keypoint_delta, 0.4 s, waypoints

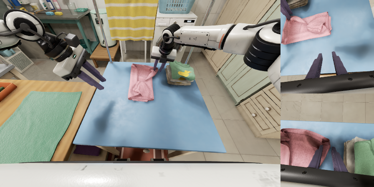R 119 406 528, -6 95 31, 99 10 -13, 31. L -182 317 307, 38 92 12, -2 14 -99, 35. Base. Head 0 52. Camera 1228, 0 79 61, 100 0 0

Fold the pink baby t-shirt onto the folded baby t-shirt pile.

R499509500509501499492499501 B500500500
